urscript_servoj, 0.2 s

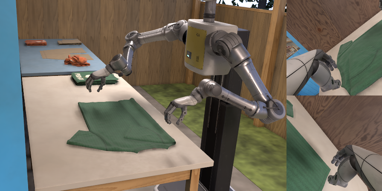R joints 47 63 -79 117 7 -67 79, 634 -283 112, 21 -24 -95, 98 11 19, 39, tips 14 23 134, 25 78 136, 7 78 135, -11 78 131. L joints -27 34 16 143 -146 63 -169, 377 316 129, 27 -2 -96, -96 4 -27, 39, tips 14 -23 134, 25 -78 135, 7 -78 135, -11 -79 131. Torso joints 788. Base. Camera 1047 1655 749, -34 -89 -32, -94 34 5
servoj([0.8236, 1.0991, -1.3732, 2.0345, 0.1244, -1.1702, 1.3836]) # right
rq_move(160) # right
set_thumb([0.014, 0.023, 0.134]) # right
set_index([0.025, 0.078, 0.136]) # right
set_middle([0.007, 0.078, 0.135]) # right
set_ring([-0.011, 0.078, 0.131]) # right
servoj([-0.4763, 0.5930, 0.2757, 2.4975, -2.5450, 1.0950, -2.9470]) # left
rq_move(160) # left
set_thumb([0.014, -0.023, 0.134]) # left
set_index([0.025, -0.078, 0.135]) # left
set_middle([0.007, -0.078, 0.135]) # left
set_ring([-0.011, -0.079, 0.131]) # left
set_torso([0.788])
set_base([0.000, 0.000, 0.0000])

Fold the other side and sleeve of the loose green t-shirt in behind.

servoj([0.7406, 1.0315, -1.1589, 1.9491, 0.2739, -1.1495, 1.2205]) # right
set_ring([-0.011, 0.078, 0.132]) # right
servoj([-0.4762, 0.5934, 0.2766, 2.4988, -2.5444, 1.0961, -2.9464]) # left
rq_move(161) # left
set_index([0.025, -0.079, 0.135]) # left
set_middle([0.007, -0.079, 0.135]) # left
set_base([0.000, 0.000, -0.0004])
